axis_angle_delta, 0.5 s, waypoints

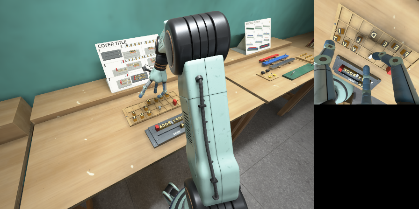R 389 -291 119, 7 17 -98, -40 -90 -19, 75, tips 0 -87 145, 22 12 147, -21 12 147. Base. Camera 27 146 577, 45 -57 -69, -78 -62 0

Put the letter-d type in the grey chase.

position: 5.9 -0.5 -5.6; rotation: -0.35 -0.84 -0.41 1.2; gripper: 7.5; thumb: 0.0 0.0 0.0; index: 0.0 0.0 0.0; middle: 0.0 0.1 0.0
